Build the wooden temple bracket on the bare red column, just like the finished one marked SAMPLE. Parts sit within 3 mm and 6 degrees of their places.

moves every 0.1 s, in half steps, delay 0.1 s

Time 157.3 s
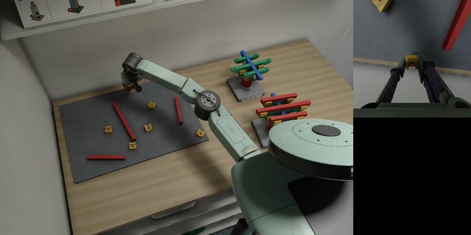C555 R444798501483595528414500449029e529749436

hold
hold
hold
hold
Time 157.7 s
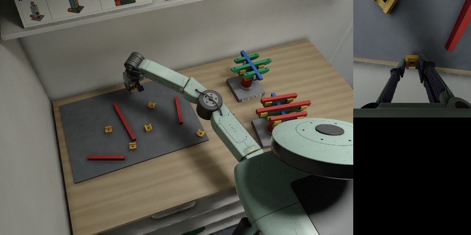C555 R445798502483595528414500449029e532749437

hold
R506486500500504500500
R514472501500508500500
R532462502500512500500
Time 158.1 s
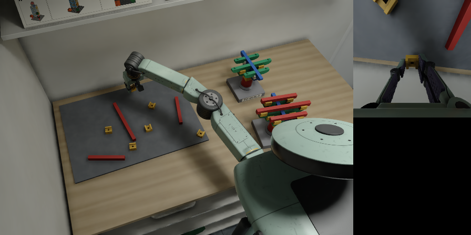C555 R446796502484595528413500451029e532748437

R552460503500518500500
R576458507500528500500
R590456506498534500500
R598460506498538500500
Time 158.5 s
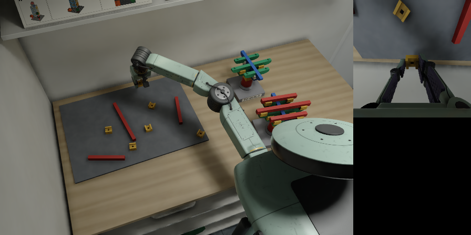C555 R457788503488594531407500464029e542743442

R600462506498540500500
R596466506498542498500
R592468506498540498500
R592470506498540498500
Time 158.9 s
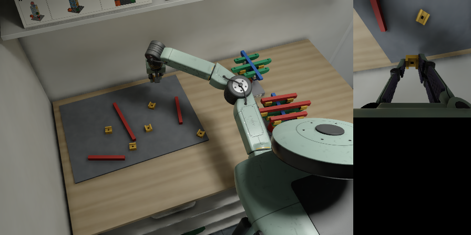C555 R477780504497594533400500491029e558736446

R592472506498540500500
R588472506498540500500
R588474506498542500500
R586474505500542498500
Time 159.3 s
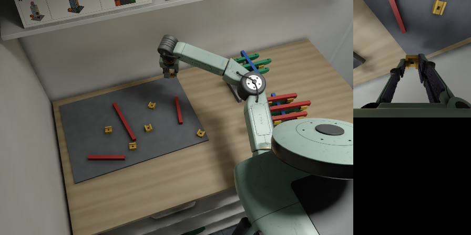C555 R495774505506595532402499520029e571731446

R584476503500540498500
R586476503500540498500
R588476506498540500500
R588478506498538500500
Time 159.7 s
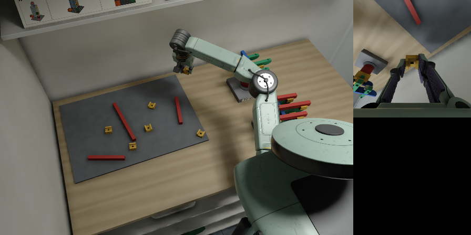C555 R513769506515594529412500547029e580727445

R588478506500538500500
R590478506500540498500
R592478506498540500500
R598478506498540500500
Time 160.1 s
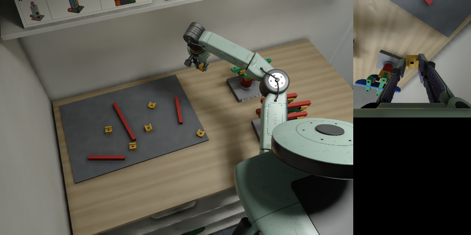C555 R532765508522595524428500569029e590723443

R600478504500540500500
R598480504500538498500
R596482506500536498500
R588486506500530498500e539500488
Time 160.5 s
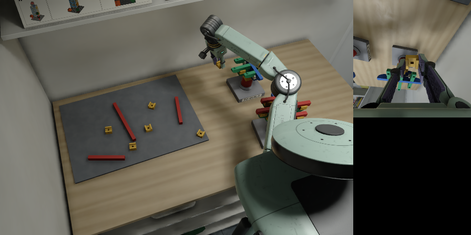C555 R552760509528595516450500586029e599721440

R576492505500524500500
R556502504500518500500
R542508503500514500500
R522512499
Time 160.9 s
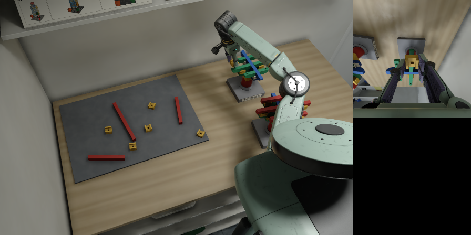C555 R566759510530595512465500594029e607721437

R508512501500502498500
R500510500
hold
R500502500
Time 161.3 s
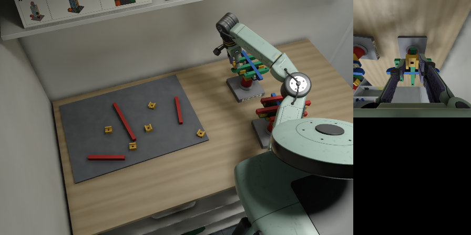C555 R568762510531594511466500594029e608722437

hold
hold
R496504502
R494506504
R494510502
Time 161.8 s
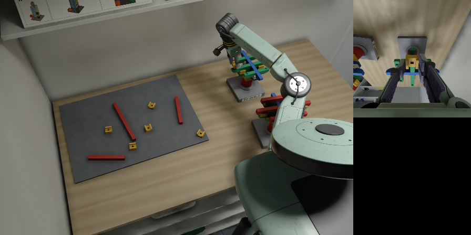C555 R567762510531594511466500594029e608722437

R498512500
R500512500
R500510500
R500508500
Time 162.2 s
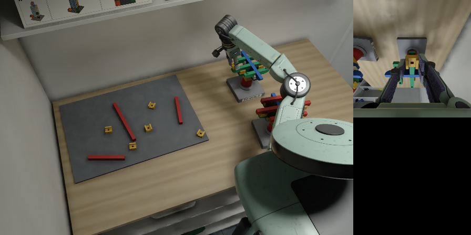C555 R567764510531594511466500594029e608723438

R500506500
R500506500
R500506500
hold
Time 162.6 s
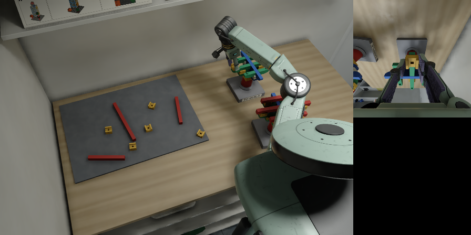C555 R567766510531594511466500594029e608724438

hold
hold
R500500500500500500510
hold
hold
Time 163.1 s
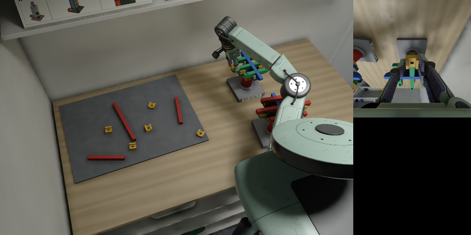C555 R567766510531594511466500594031e609724438

hold
hold
hold
R500482500
R500464500
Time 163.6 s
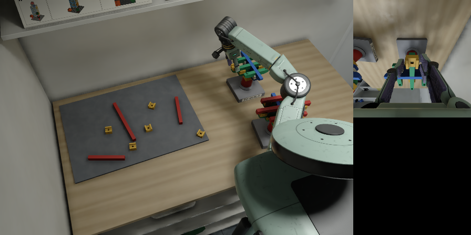C555 R567766510531594511466500594040e609724438

R496454496500498502500
R493458488498496502500
R486472475498494502500
R477486458500490500504
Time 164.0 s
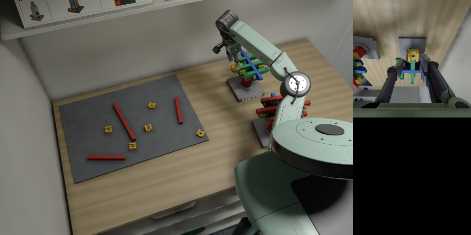C555 R566757509530595511465500594040e607720437

R466506440500486500500
R456520427498482502500
R451534419498478504500
R447542413498474504500
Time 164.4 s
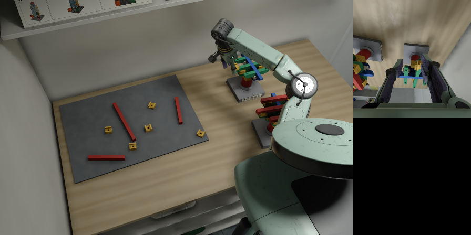C555 R559759496528595514454500589044e612718434

R448550409496472504500
R448554411494470504500
R446558410494470506500
R447560413496470506500
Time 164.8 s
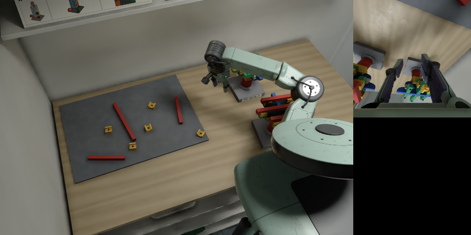C555 R548769478523596518437500578044e617721433

R449562413496470504500
R451564417494472504500
R451564419494474504500
R453562423496476504500
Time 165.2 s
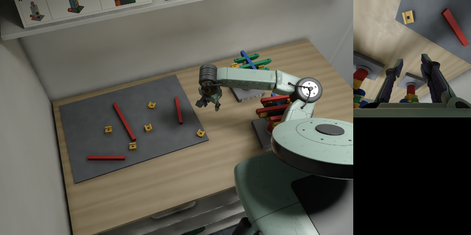C555 R539780462517597520424500565044e618725435

R458560429496478502500
R465554444496482502500
R473548456496486502500
R482538469498490502500
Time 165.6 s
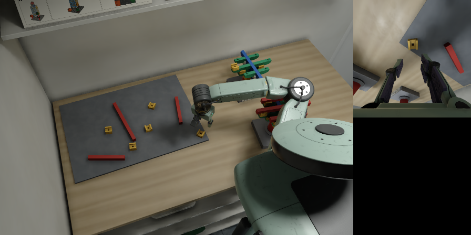C555 R530794446512597520414501551044e613730439

R491530481
R497524492
R498514500
R500506500
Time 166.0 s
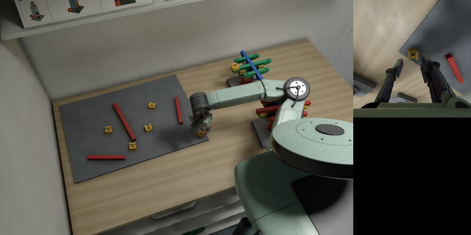C555 R528800443511597519413501549044e611733441

R500502500
hold
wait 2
R498512502500498500500
R496526504
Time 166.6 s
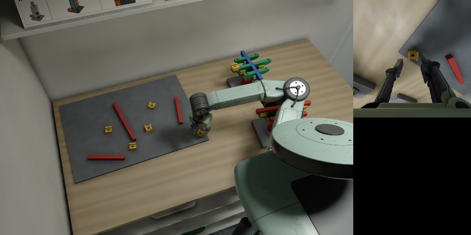C555 R528800443511597519413500549044e611733441

R496536504
R500536502
R502530500
R500522498
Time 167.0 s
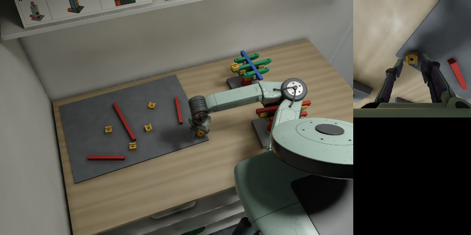C555 R528806444511597519412501548044e610736442

hold
R500504500
hold
R500500500500500502460
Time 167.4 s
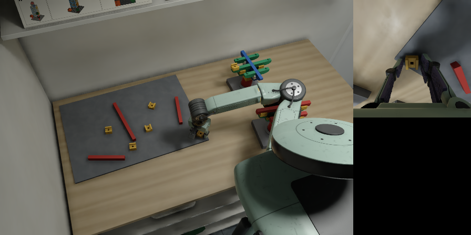C555 R528809444511597519412500548044e610737443

R500500500500500502460
R500500500500500500460
R500500500500500500460
hold
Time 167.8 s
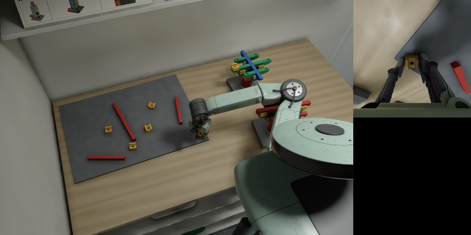C555 R528809444510598519412500548033e610738442

hold
hold
hold
hold
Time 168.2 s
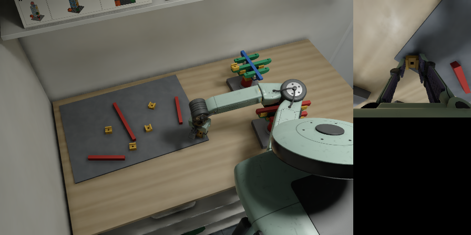C555 R528809444510598519412500548030e610738442

hold
R500480500
R502458502500504500500
R508436506500508500500
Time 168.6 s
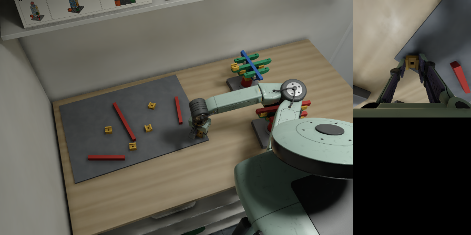C555 R528808444510598519412500548029e611737442

R513420513500510498500
R525408524500512498500
R536406534500514500500e530472474
R547410547500516500500e540476470
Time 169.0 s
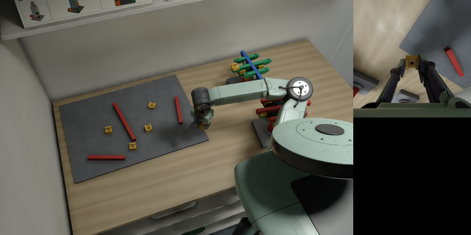C555 R530793446512597519416500553029e613730439

R555418556498518500500
R562428562500518498500
R570436569500518498500
R574446571500518498500
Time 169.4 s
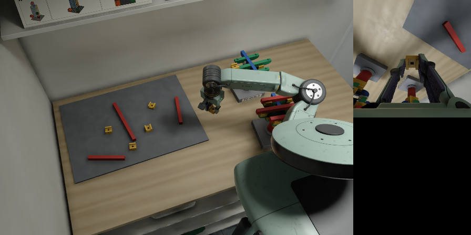C555 R541775457513598517423500563029e622725432

R574454573500520500500
R575460575502520500500
R577464577502520498500
R577470577502518498500
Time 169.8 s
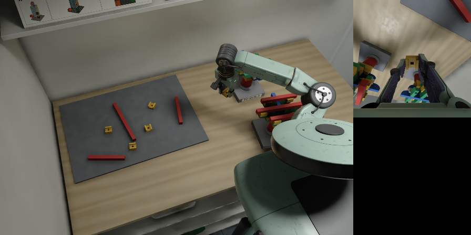C555 R556765472515598514432500573029e628724428

R577476577502518498500
R579480579500518498500
R581482579502518498500
R581486581502518500500
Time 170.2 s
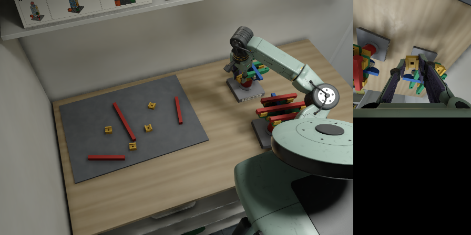C555 R572760488518598512442501582029e629723426

R581490581502518500500
R579494581502518498500
R579498581502518498500
R577500577502516498500
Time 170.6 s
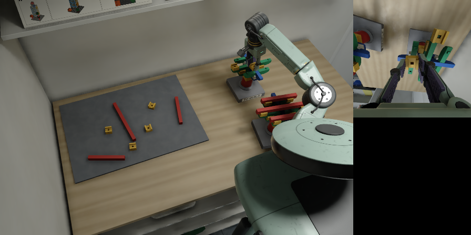C555 R589757505518598509453501588029e627724428

R574504573502514498500
R562508564502510498500
R553512555502508498500
R539516543502506498500
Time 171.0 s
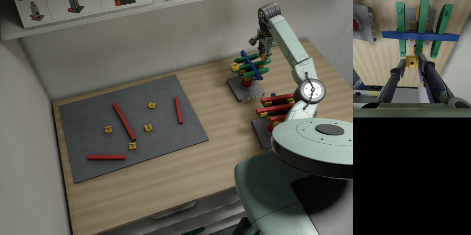C555 R602757518519598507462501592029e620726434

R526520530502504498500
R511518517502502498500
R504514506
R500510502
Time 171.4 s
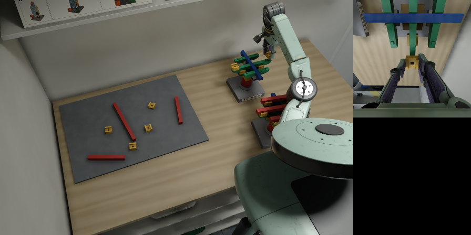C555 R610761525520598507466500594029e616728437

hold
hold
hold
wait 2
R500504500
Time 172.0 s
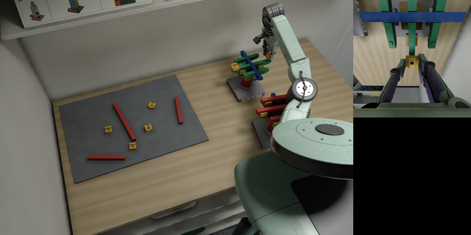C555 R610762526520598507466500594029e616729437

R500508500
R500508500
R500508500
R500508500
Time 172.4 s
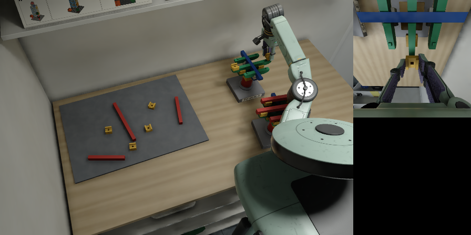C555 R610763526520598507466500594029e617729437

R500510500
R500508500
R500506498
R500506498
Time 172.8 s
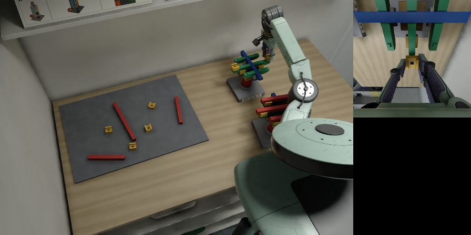C555 R610765526520598507466500594029e617730437

hold
R500504500
hold
hold
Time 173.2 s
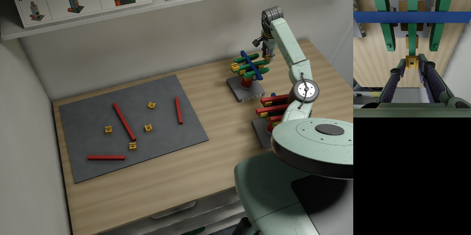C555 R610766526520598507466500594029e618730437

hold
R498500500500500500510
hold
hold
hold
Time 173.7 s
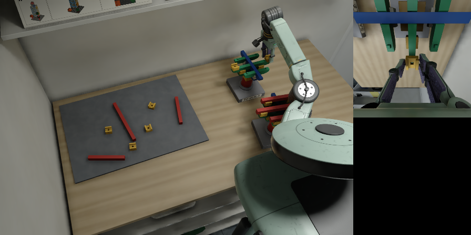C555 R610766526520598507466500594038e618730437

hold
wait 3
R500482500
R500464500
R494454498
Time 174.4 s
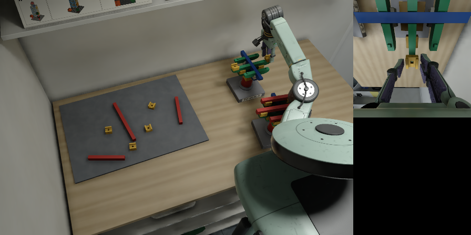C555 R610764526520598507466500594040e618730437

R484460495500502500500
R464468492500504500500
R443478484500508502505
R419486477500510504500
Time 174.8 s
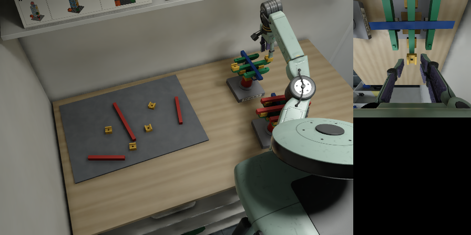C555 R605756524520598507468500595040e613726437

R400494472498510504500
R390502471498512504500
R384508469498512504500
R390512469498514504500
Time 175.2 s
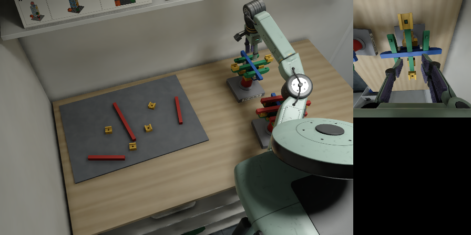C555 R587755519518598505474500597045e610724438

R384514467498514506500
R386518469500516506500
R390520469500516506500
R388522469500516506500
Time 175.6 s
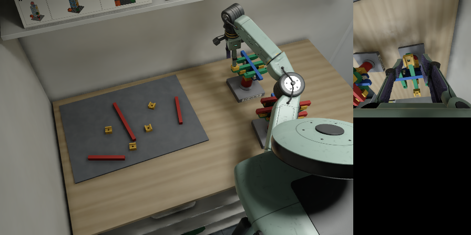C555 R561759512516599503486500599045e604725440

R388524469498514508500
R388526469499516508500
R388528469500516506500
R390530469500516506500
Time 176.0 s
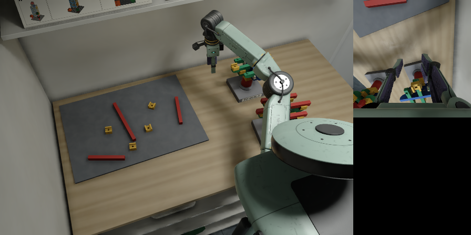C555 R538764505511599501497500600045e595727444

R390532471500516506500
R390534471500516506500
R392534469500514506500
R392538469502514506500
